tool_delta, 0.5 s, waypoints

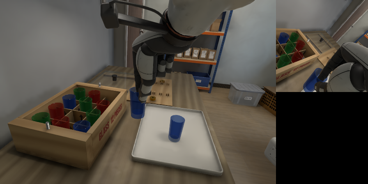R 21 181 382, -4 99 17, -22 -17 96, 0, tips 21 57 176, 23 76 178, 9 64 90, -15 61 80, -31 59 72. Base. Camera 376, 2 42 91, 100 -6 0

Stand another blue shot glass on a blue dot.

R615562511496508469500t502513496i502487496m500500500r500500500l501500500 B500500500
